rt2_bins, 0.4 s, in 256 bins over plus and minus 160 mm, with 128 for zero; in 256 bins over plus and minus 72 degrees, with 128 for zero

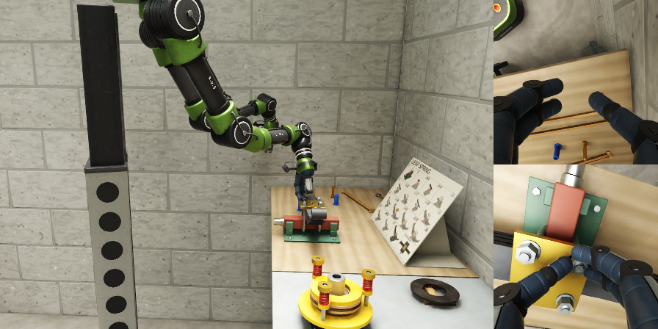R 558 -20 981, 0 4 -100, -1 100 4, 4, tips 0 -12 143, 12 4 145, -12 14 146. L 604 482 1068, -2 -3 -100, 61 79 -3, 25, tips 0 22 146, 12 -21 146, -12 -21 146. Base. Camera -45 -1309 1435, 28 93 -23, 96 -28 1

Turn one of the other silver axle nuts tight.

0 128 128 129 128 128 128 230 128 110 136 128 141 133 128 146 134 128 128 128 128 128 128 204 128 128 128 128 128 128 128 128 128 128 128 128
